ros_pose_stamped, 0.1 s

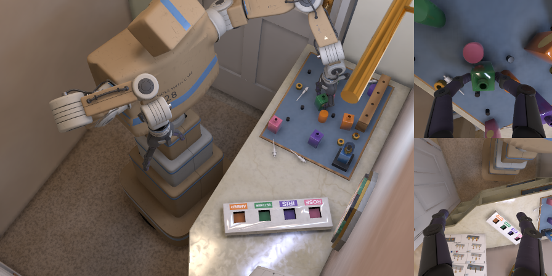R 282 -226 1210, 0 0 -100, 0 100 0, 126, tips 0 -74 146, 0 74 147. L 406 460 897, 0 0 -100, 93 -38 0, 39, tips 0 28 146, 0 -27 147. Base. Camera 888 -582 2571, -36 31 -88, 69 72 -2
right_pose: {position: {x: 0.2823, y: -0.2262, z: 1.2099}, orientation: {x: 0.000, y: -1.000, z: 0.001, w: 0.000}}
right_gripper: {position: 0.1261}
right_thumb: {thumb_x: 0.0000, thumb_y: -0.0744, thumb_z: 0.1461}
right_index: {index_x: 0.0000, index_y: 0.0737, index_z: 0.1467}
left_pose: {position: {x: 0.4063, y: 0.4599, z: 0.8966}, orientation: {x: -0.830, y: -0.558, z: -0.001, w: 0.001}}
left_gripper: {position: 0.0386}
left_thumb: {thumb_x: 0.0000, thumb_y: 0.0277, thumb_z: 0.1464}
left_index: {index_x: 0.0000, index_y: -0.0275, index_z: 0.1469}
base: {forward: 0.0000, left: 0.0000, turn_left: 0.000}

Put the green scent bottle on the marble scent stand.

right_pose: {position: {x: 0.2822, y: -0.2262, z: 1.2098}, orientation: {x: 0.000, y: -1.000, z: 0.001, w: 0.000}}
right_index: {index_x: 0.0000, index_y: 0.0736, index_z: 0.1468}
left_pose: {position: {x: 0.4062, y: 0.4600, z: 0.8967}, orientation: {x: -0.829, y: -0.559, z: -0.001, w: 0.001}}
left_gripper: {position: 0.0217}
left_thumb: {thumb_x: 0.0000, thumb_y: 0.0215, thumb_z: 0.1447}
left_index: {index_x: 0.0000, index_y: -0.0190, index_z: 0.1443}
base: {forward: 0.0002, left: 0.0000, turn_left: 0.000}
